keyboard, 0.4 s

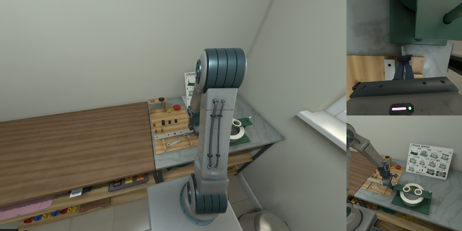R 152 646 463, 15 99 5, 34 0 -94, 5. Base. Head -14 46. Camera 696, 0 72 70, 100 0 0

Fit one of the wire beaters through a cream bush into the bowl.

> d35 r31 w70 i2 l5 x5
